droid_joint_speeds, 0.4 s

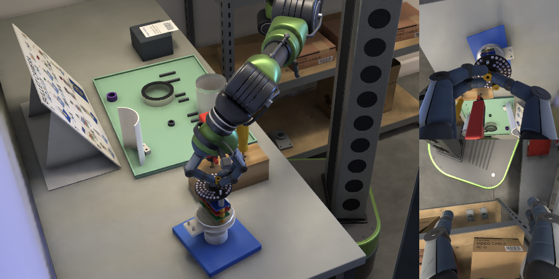R joints 20 -11 38 -22 -58 -30, 116 -245 656, 6 15 -99, 91 40 12, 126, tips 0 -75 146, 12 74 147, -12 74 147. L joints 70 25 75 34 -78 121, 332 741 1053, 0 0 -100, 98 20 0, 6, tips 0 13 129, 12 -10 131, -12 -11 130. Torso joints 839. Base. Camera 298 1639 1902, 4 -77 -63, -100 -1 -4

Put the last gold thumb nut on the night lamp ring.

[0.00, 0.00, 0.00, 0.00, 0.00, 0.00, 0.00, 0.000, 0.000, 0.000, 0.000, 0.000, 0.000, 0.000, 0.000, 0.000, 0.02, 0.14, -0.27, -0.05, 0.03, -0.06, 0.97, 0.000, 0.000, 0.000, 0.000, 0.000, 0.000, 0.000, 0.000, 0.000, 0.000, 0.000, 0.000, 0.000]
